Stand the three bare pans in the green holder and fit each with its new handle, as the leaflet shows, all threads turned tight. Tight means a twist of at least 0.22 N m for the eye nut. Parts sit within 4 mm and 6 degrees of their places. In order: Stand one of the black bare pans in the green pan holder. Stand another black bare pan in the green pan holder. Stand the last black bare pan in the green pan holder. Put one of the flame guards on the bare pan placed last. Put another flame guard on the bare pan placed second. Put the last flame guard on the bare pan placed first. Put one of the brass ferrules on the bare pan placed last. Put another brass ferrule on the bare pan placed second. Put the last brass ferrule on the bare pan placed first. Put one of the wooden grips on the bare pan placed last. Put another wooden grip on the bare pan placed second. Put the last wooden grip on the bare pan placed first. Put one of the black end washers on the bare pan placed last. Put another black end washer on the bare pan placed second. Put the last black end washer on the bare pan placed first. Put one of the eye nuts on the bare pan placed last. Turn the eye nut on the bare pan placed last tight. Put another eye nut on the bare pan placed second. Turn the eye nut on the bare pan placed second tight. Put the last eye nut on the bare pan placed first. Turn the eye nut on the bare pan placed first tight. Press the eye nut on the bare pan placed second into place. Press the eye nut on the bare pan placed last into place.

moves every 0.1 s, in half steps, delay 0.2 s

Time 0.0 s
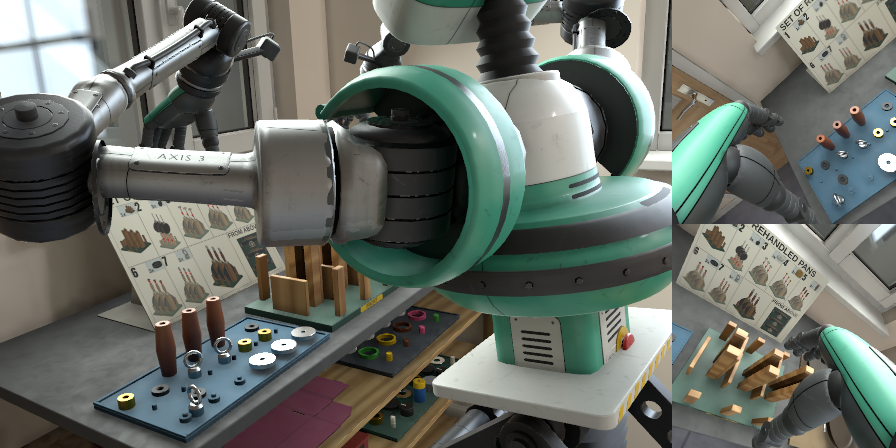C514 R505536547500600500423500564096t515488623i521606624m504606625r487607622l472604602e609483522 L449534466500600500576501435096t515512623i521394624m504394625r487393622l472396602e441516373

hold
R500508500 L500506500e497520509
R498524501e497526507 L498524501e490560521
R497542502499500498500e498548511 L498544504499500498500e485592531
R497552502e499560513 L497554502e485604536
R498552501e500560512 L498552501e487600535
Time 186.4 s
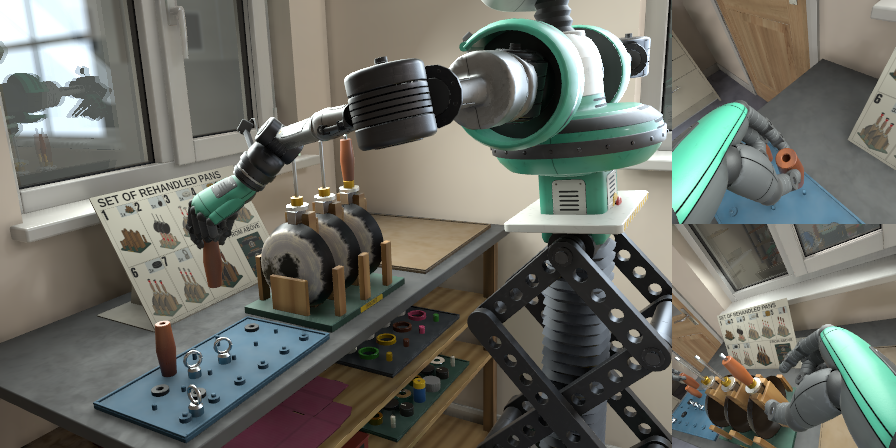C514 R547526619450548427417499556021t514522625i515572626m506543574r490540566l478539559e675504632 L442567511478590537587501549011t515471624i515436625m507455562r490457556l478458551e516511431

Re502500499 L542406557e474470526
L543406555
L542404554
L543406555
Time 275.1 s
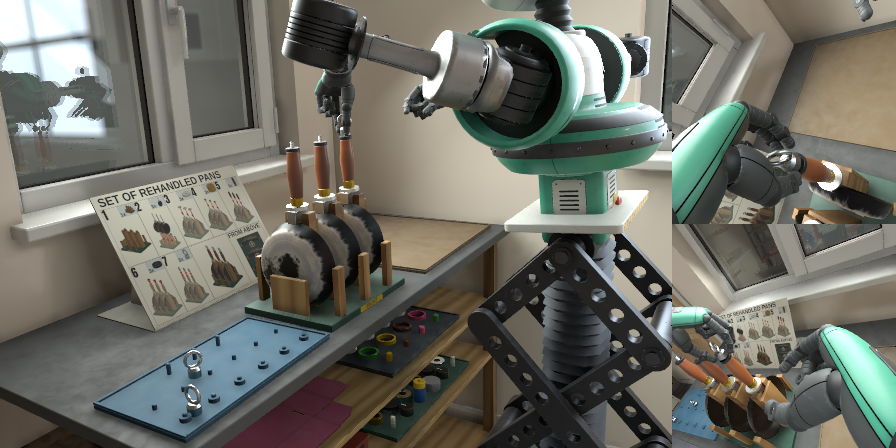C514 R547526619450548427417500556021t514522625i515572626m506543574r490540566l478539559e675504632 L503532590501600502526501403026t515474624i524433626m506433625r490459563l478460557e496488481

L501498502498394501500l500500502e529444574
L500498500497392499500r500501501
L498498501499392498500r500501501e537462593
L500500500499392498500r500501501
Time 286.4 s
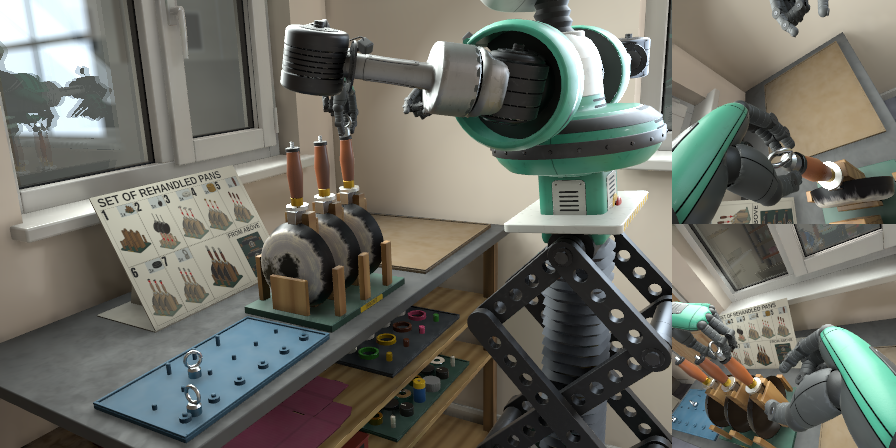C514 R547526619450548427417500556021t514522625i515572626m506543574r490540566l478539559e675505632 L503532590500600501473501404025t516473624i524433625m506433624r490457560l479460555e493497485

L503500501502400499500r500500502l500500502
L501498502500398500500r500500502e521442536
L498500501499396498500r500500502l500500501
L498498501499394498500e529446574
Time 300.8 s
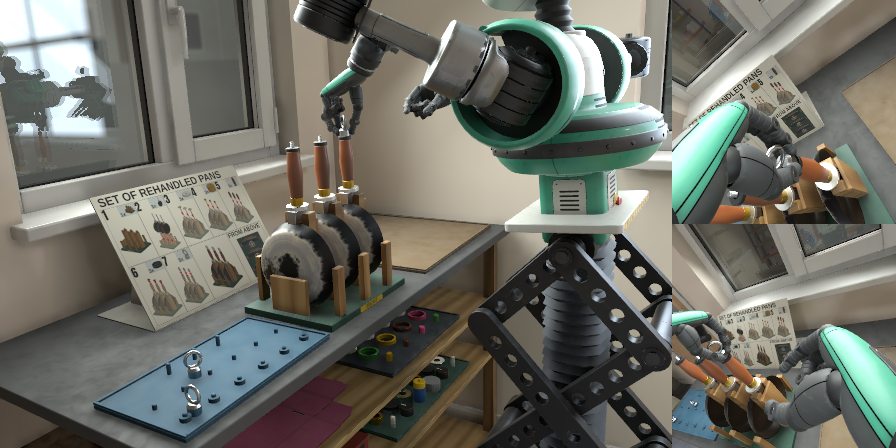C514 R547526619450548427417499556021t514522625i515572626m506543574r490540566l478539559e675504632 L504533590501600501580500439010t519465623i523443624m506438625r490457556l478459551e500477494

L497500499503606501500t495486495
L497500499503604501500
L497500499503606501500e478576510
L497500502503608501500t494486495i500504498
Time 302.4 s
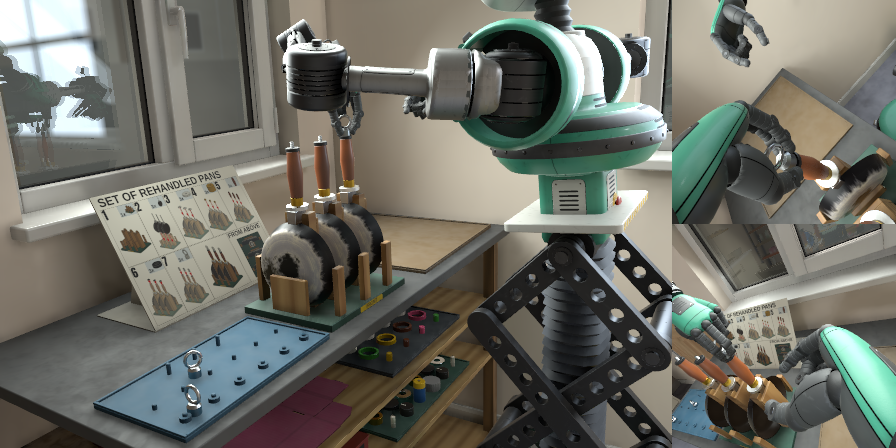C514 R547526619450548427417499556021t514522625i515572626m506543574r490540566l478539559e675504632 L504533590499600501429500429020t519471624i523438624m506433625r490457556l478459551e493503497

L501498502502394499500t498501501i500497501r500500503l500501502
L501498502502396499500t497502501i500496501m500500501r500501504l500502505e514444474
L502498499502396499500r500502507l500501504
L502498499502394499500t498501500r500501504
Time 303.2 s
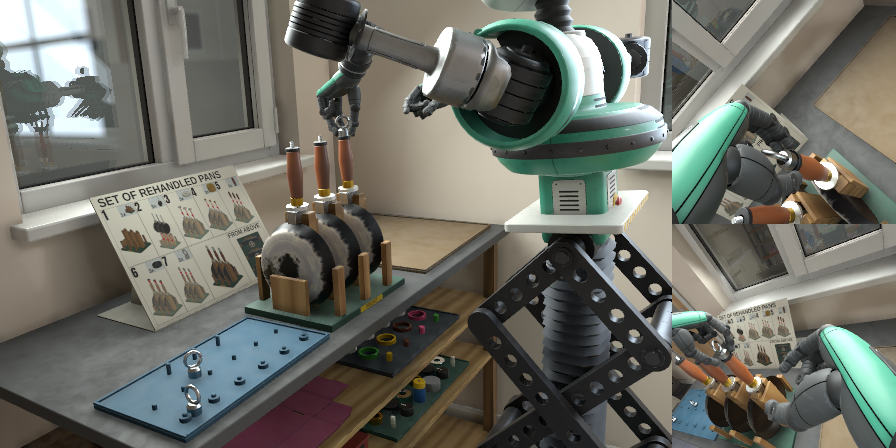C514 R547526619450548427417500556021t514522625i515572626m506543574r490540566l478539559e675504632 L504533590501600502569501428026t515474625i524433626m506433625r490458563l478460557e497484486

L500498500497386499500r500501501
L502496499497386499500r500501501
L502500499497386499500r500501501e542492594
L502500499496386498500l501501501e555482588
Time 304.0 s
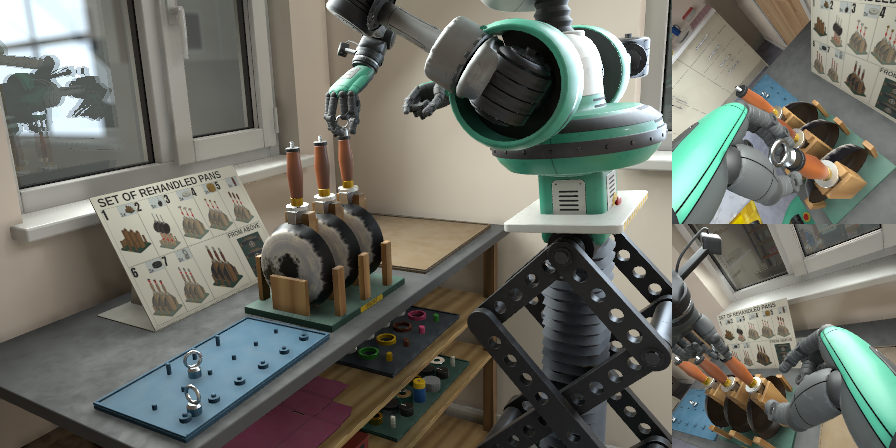C514 R547526619450548427417500556021t514522625i515572626m506543574r490540566l478539559e675504632 L504533591500600503571497570027t515474625i523432625m506433625r490460566l479461560e513473522

L499500498500500500500
hold
hold
L496500501497540499500
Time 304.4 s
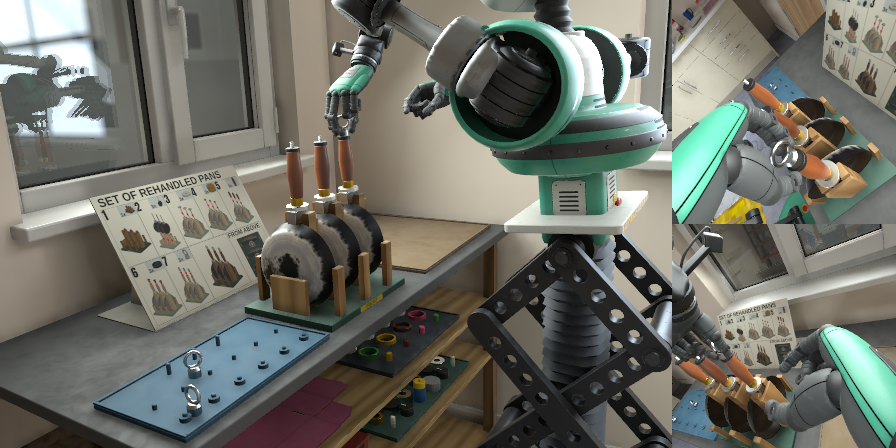C514 R547526619450548427417499556021t514522625i515572626m506543574r490540566l478539559e675505632 L503533590501600503568497573027t515474625i523432625m506433625r490460566l479461560e516472524

L491500501496580498500
L492498498498596497500e475480435
L496498498502596499500
L499498498503596501500
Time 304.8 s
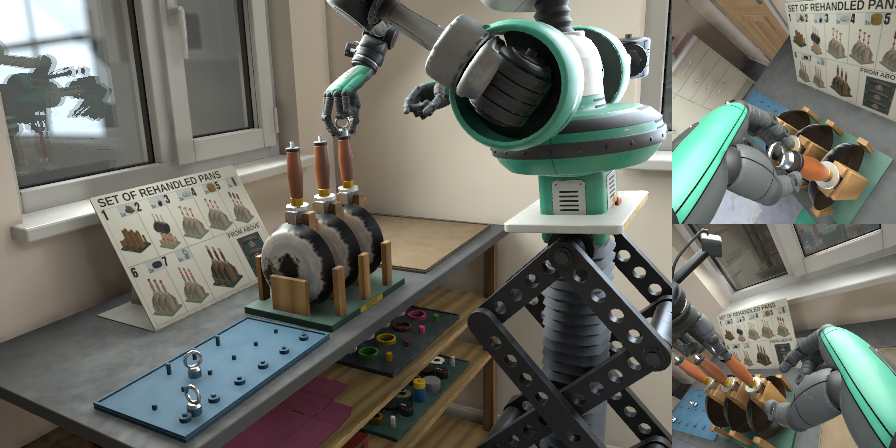C514 R547526619450547427417500556021t514522625i515572626m506543574r490540566l478539559e675505632 L503533591503600500590498544027t515474625i523432625m506433625r490460566l479461560e513471520

L502500499504598499500e463510414
L500500500504598499500
L500500500504596499500e466528415
L500500500504596499500
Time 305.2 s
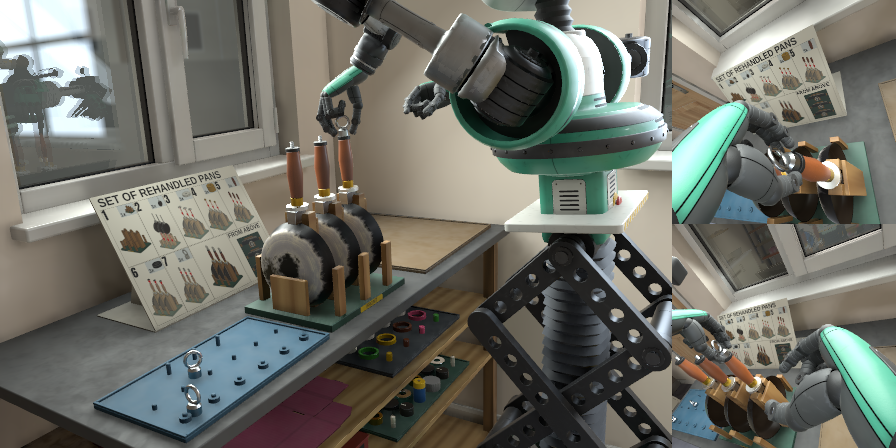C514 R547526619450547427417500556021t514522625i515572626m506543574r490540566l478539559e675504632 L503533590503600500597497474027t515474625i523432625m506433625r490460566l479461560e506470504

L499500498504596499500
L499500498504596499500e474552438
L497498499506592498500
L497490499505574497500
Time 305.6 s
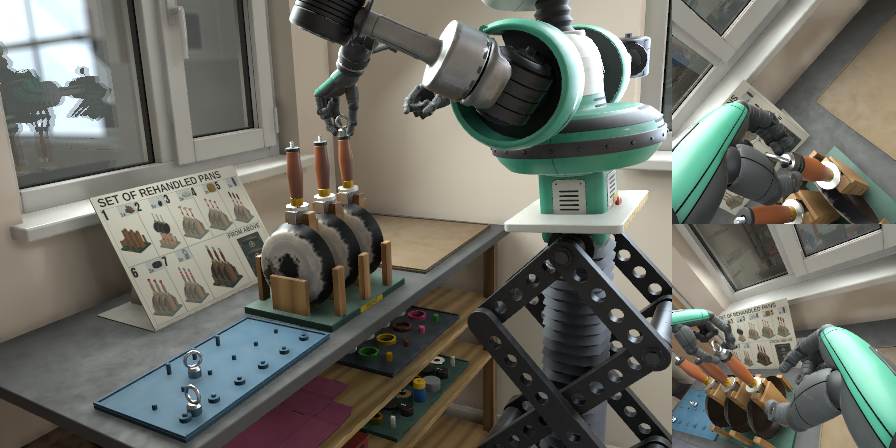C514 R547526619450548427417499556021t514522625i515572626m506543574r490540566l478539559e675504632 L503533590502600500557498418027t515474625i523432625m506433625r490460566l479461560e499478488

L497484499503554498500t500497500i500503500m500503500
L497480499502544499500t500496499i500501500m500502499e494516499
L497480499502538499500t500490498i500504499m500504498r500499498l500500498
L498486501502524499500t500496500i500504500m500505500r500500501l500499500
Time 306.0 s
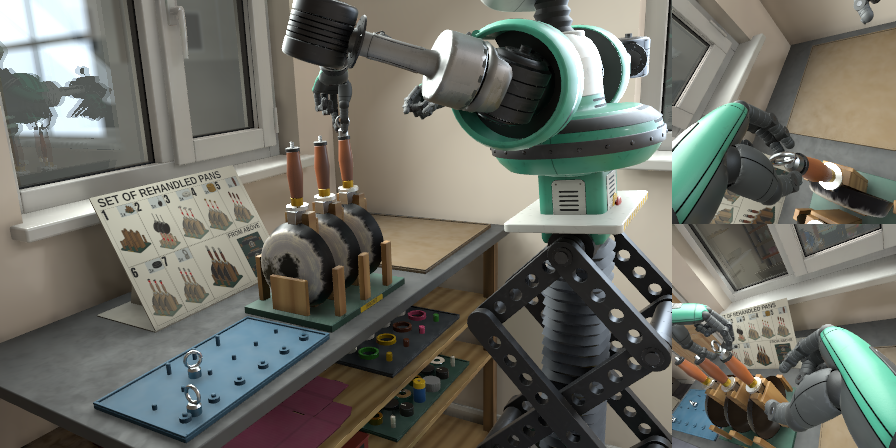C514 R547526619450548427417500556021t514522625i515572626m506543574r490540566l478539559e675504632 L502530590502600501511500401024t515473625i523433625m506434625r490460566l479461560e496487481

Lm500503501r500500501l500500501
Lt500499501i500503501m500503501l500500501
Lt500497500i500505500m500505500
Lt500496500i500505500m500505500
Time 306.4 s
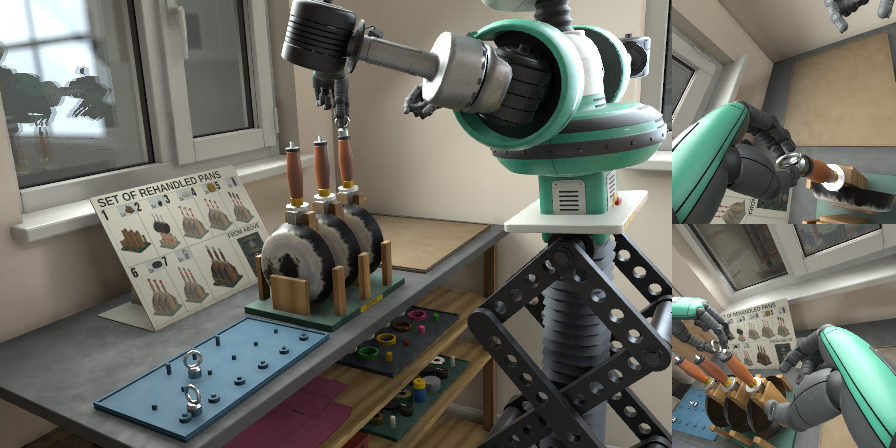C514 R547526619450548427417500556021t514522625i515572626m506543574r490540566l478539559e675504632 L502528591503600501496501400015t515467624i523437625m506438625r490460566l479461560e495489482

Lt500496500i500506500m500505500
L499500498t500496500i500505500m500505500
Lt499496500i500506500m500505500
Lt499496500i500505500m500500499
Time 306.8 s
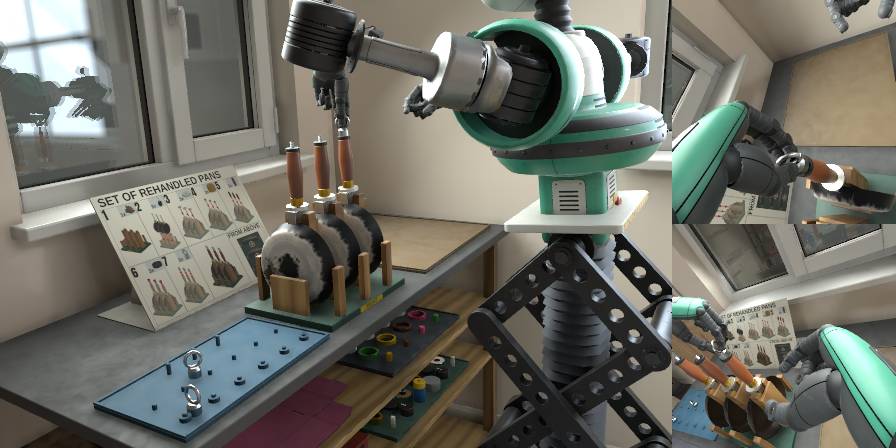C514 R547526619450548427417499556021t514522625i515572626m506543574r490540566l478539559e675504632 L502528590503600501497501400004t516463624i523443626m506444626r490460566l479461560e495489482

Lt500496500m500499499
Lt501492497i499505497m500506497r500500499l500500499
Lt502482492i497510495m499512495r500500497l500500497
Lt503474486i496514492m499515492l501500497
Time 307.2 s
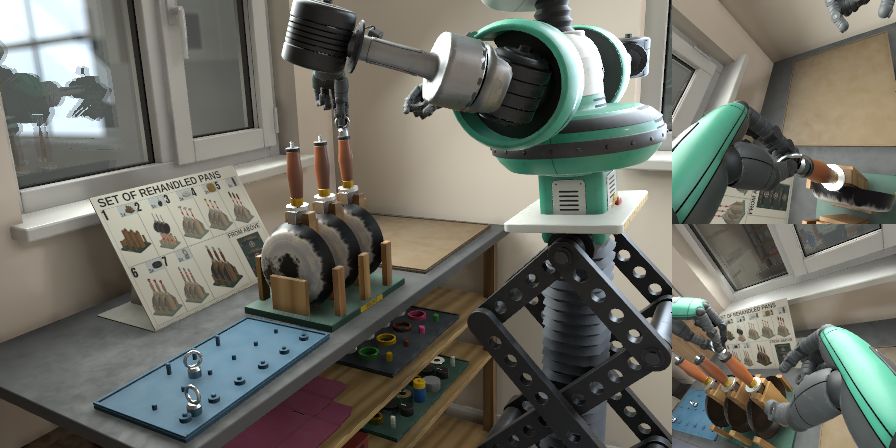C514 R547526619450548427417500556021t514522625i515572626m506543574r490540566l478539559e675504632 L502528590503600501497501400000t515459625i524448626m506445625r490460566l479461560e495489482

Li497513494r500500497
Lt504476488i498513494m501514492r500500497l501499497
L500498500500512500500r500500497
L500498500500530500500t501484493i497509496m504511495r500500497l500500498
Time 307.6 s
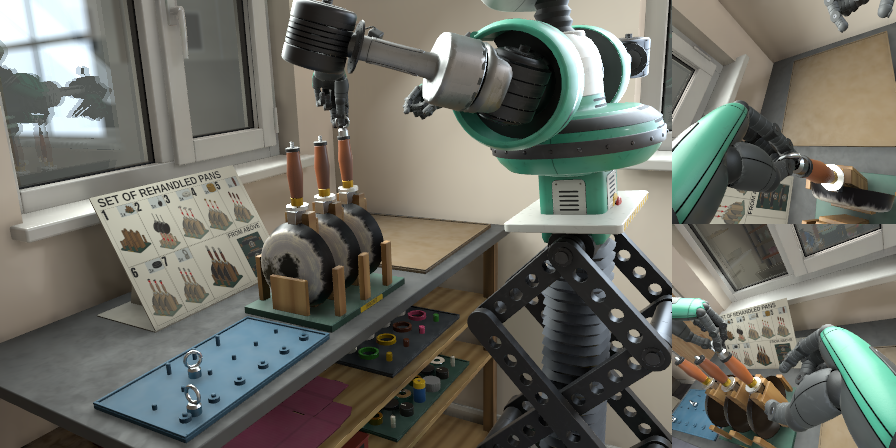C514 R547526619450548427417500556021t514522625i515572626m506543574r490540566l478539559e675504632 L502528590503600501497501400000t515456623i523450625m501448624r490460563l479461557e495489482

L501498502500544500500t500485493m502510495r500500497l500500498
L501498502500548500500t499484493l500500498
L501498502502550499500m500508496r500499498l500499498
L500498500503550501500t499481492m501508496e495518529
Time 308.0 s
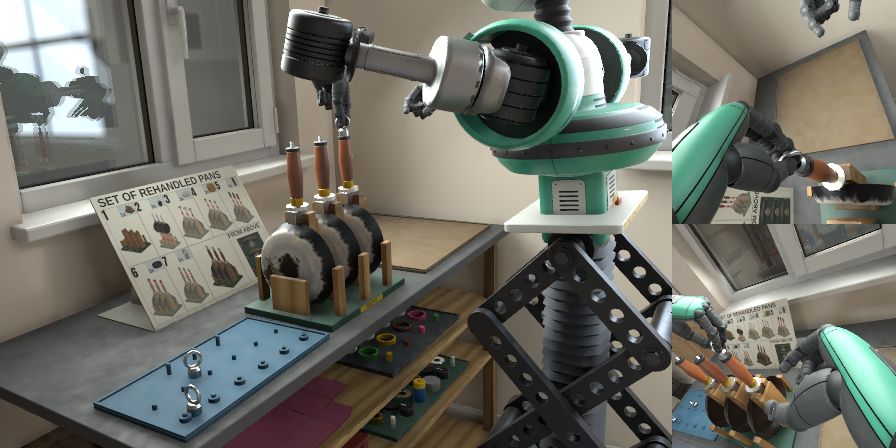C514 R547526619450548427417499556021t514522625i515572626m506543574r490540566l478539559e675504632 L502528591503600501474501403000t516458623i523449625m505449624r490460559l479460553e494492484

L500498500503548501500t500478490i498511495m500509495r499499499l500499499
L500500500500548500500t500475488i498512495r499499499l500499499
L502500499500550500500t500474487i497513494m499510494
L502500499500550500500t499475488r500499499e503508546
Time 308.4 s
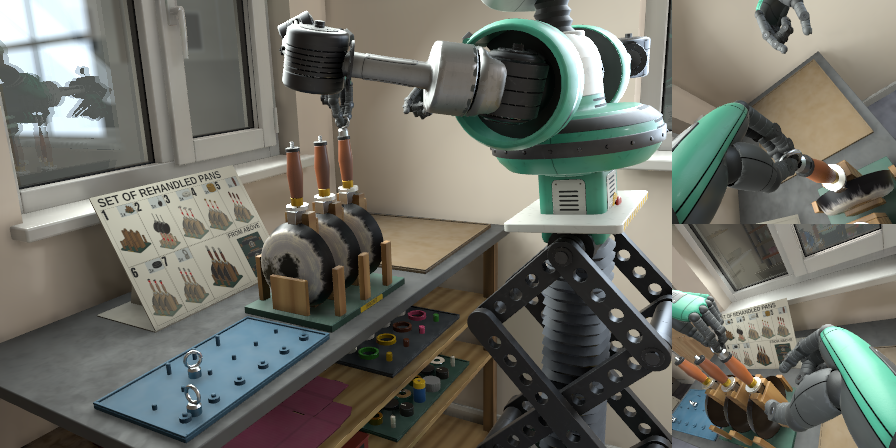C514 R547526619450548427417499556021t514522625i515572626m506543574r490540566l478539559e675504632 L502528591503600501443503418000t517458624i523449625m506450624r490459557l478459552e493496490

L500500500503550501500r500499499
L500500500503550501500t502474487m498510494r500498499
L500500500500542500500
L500500500500530500500
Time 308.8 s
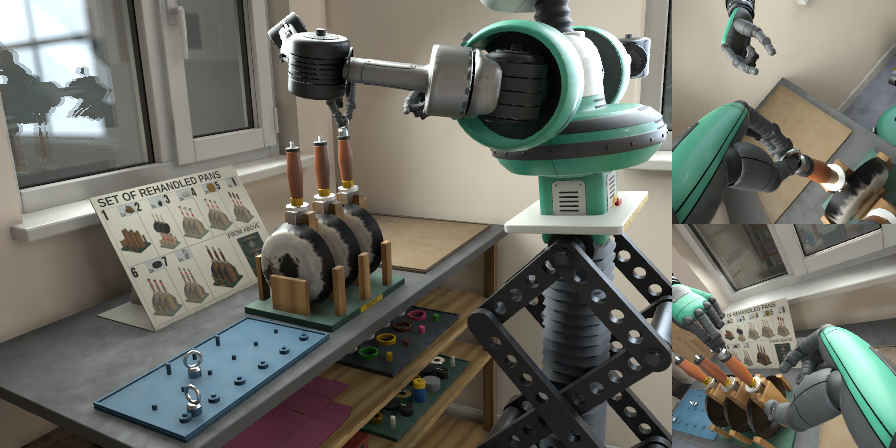C514 R547526619450548427417500556021t514522625i515572626m506543574r490540566l478539559e675505632 L502528591504600501417504444000t517458624i522448625m508451624r490458556l478458551e494499499

L500500500500520500500
L502500499501516502500e505490518
L502500499501518502500
L499500498500518500500
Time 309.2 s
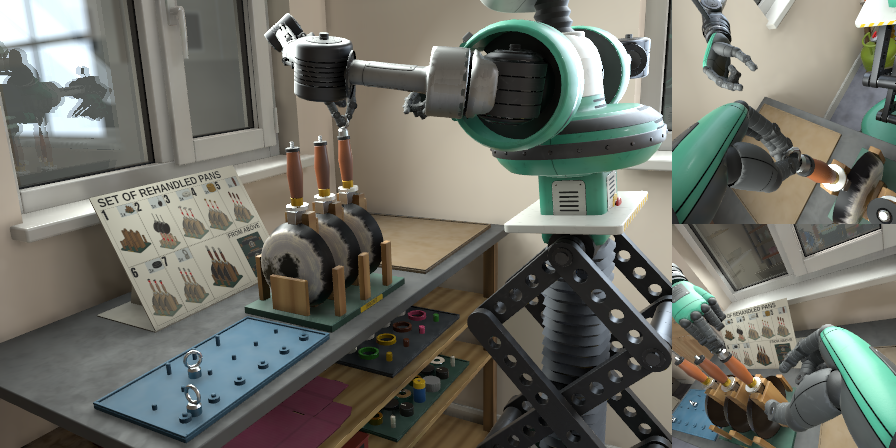C514 R547526619450548427417499556021t514522625i515572626m506543574r490540566l478539559e675505632 L502528591504600501408504461000t519459624i522447626m508452623r490457556l478458551e495500506

L500500500498518501500
L500500500498516501500
L501500497500518500500t498474487i498517493
L501500497500518500500
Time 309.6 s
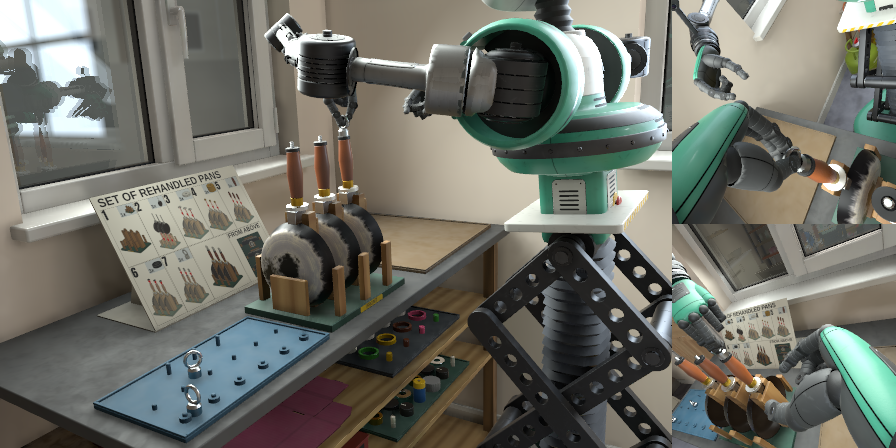C514 R547526619450548427417500556021t514522625i515572626m506543574r490540566l478539559e675504632 L502528591504600500404504473000t522458623i522447626m507453622r490457556l478458551e497499509

L499500498499518503500
L498500494499518503500
L499498496500498500500i492516493m499503499
hold
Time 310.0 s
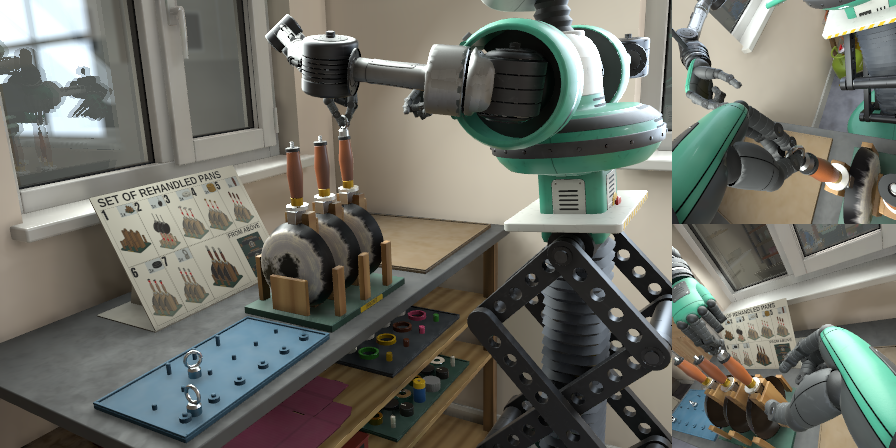C514 R547527620450547427417500556021t514522625i515572626m506543574r490540566l478539559e675504632 L502528592504600501401504484000t526458623i527447626m506457620r490457556l478458551e498499513

L499498496
Li499517492m499504498
Li501516493
hold
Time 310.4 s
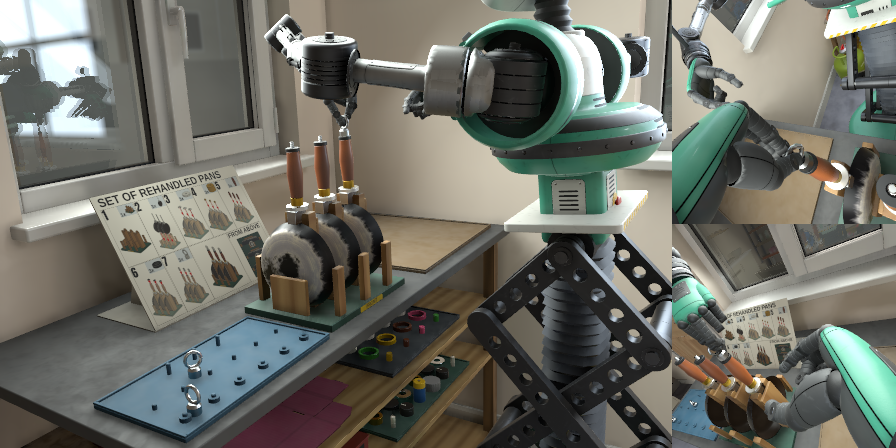C514 R546526619450548427417500556021t514522625i515572626m506543574r490540566l478539559e675504632 L502528592504600501402504482000t525456623i519448626m506457620r490457556l478458551e498499513

L499498491498508501500m500501500
L500498488498516504500t493475488
L500498488498518504500m500500501
L498498489497514502500
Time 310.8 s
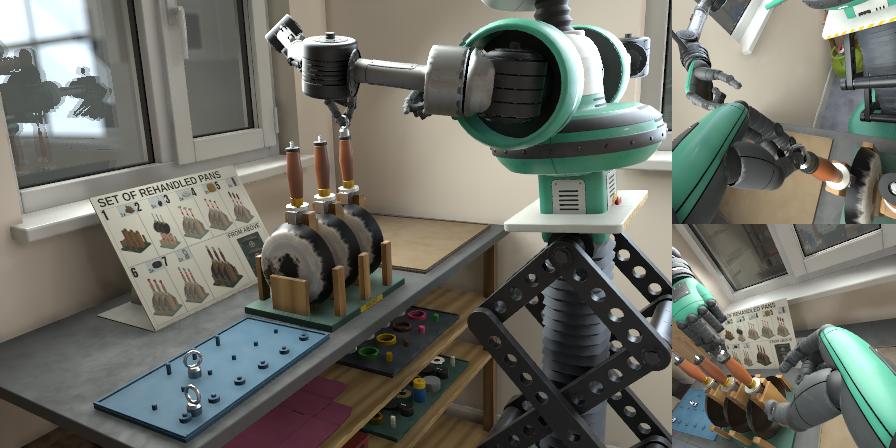C514 R547526619450547427417500556021t514522625i515572626m506543574r490540566l478539559e675504632 L502528592504600502401504485000t527456623i527446626m505461618r490457556l478458551e498500514

L499498496500494500500
hold
hold
L499498496498502501500
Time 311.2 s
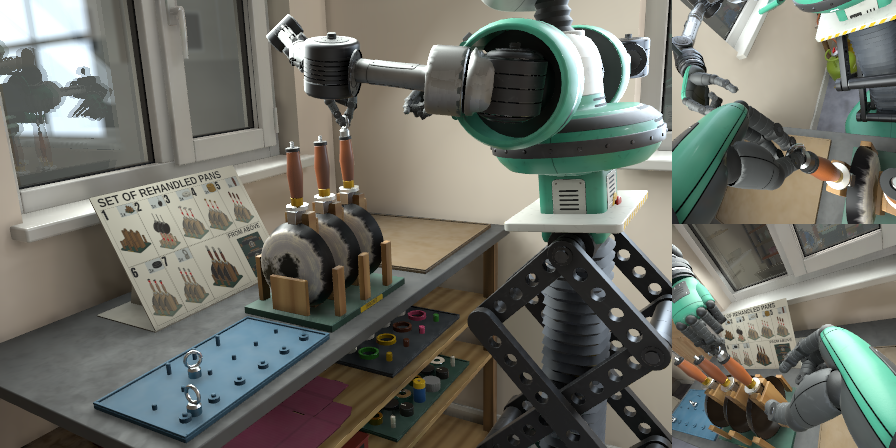C514 R547526619450547427417500556021t514522625i515572626m506543574r490540566l478539559e675504632 L503528592504600502401504486000t527456623i527446626m505461619r490457556l478458551e499500515

hold
L502498499500500500500
hold
hold
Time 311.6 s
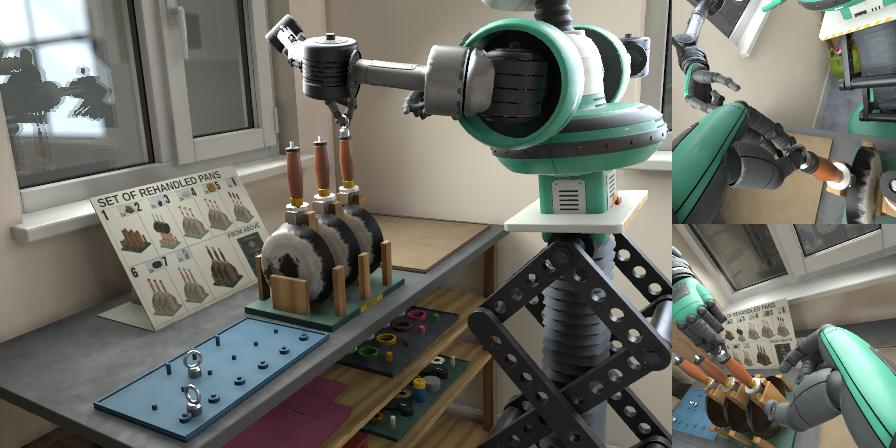C514 R547526619450547427417500556021t514522625i515572626m506543574r490540566l478539559e675504632 L503528592504600502401504486000t527456623i528446626m505461619r490457556l478458551e498500514

hold
L500500500500500500500
hold
hold
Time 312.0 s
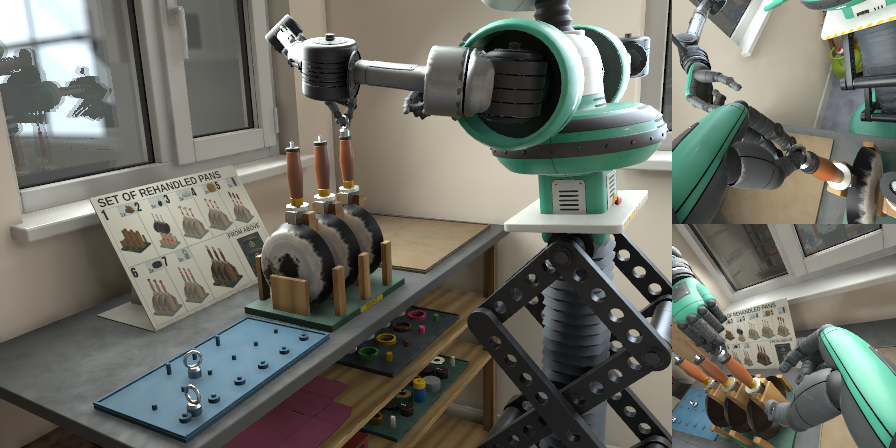C514 R547526619450548427417500556021t514522625i515572626m506543574r490540566l478539559e675504632 L503528592504600503401505485000t527456623i528447626m505461619r490457556l478458551e498500514

Lt493476488
L502500499498498501500t494477488i492515493m500500499
L501498497497474502500t492489493i495507496m501492502r500501502l500501501
L499498496497450502500t494499499i497503499m501489505r500502506l501502506
L501498494498436501500t491514502i500492500m501480506r500501506l500501505
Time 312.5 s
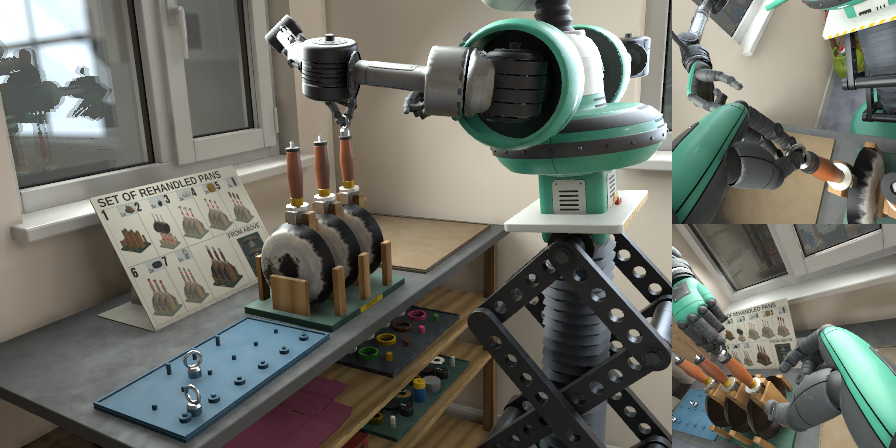C514 R547526619450548427417500556021t514522625i515572626m506543574r490540566l478539559e675504632 L503528592505600503401505484000t526456623i526446626m505461619r490457556l478458551e498500514

L503498493500438500500t491519502i500487501m501476506r500501504l500501504e483494430
L504500495500460500500t492523501i500482500m501469505r500500502
L503498498t497516500i500486499m500479501r500500502l500500502
Lt499508500i500492499m500492500r500500502l501500502
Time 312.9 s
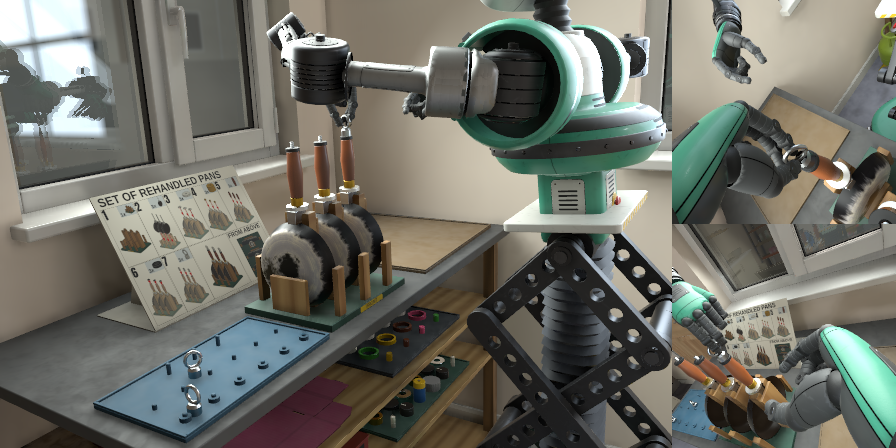C514 R546527619450548427417500556021t514522625i515572626m506543574r490540566l478539559e675504632 L502528592503600503416504447010t518466624i524439626m506443624r490458562l478460556e494500501

Lt500502500i500497500m500501500r500500502
Lt500499500l501500501
Li500501500r500501501l500500501
Lr500501501
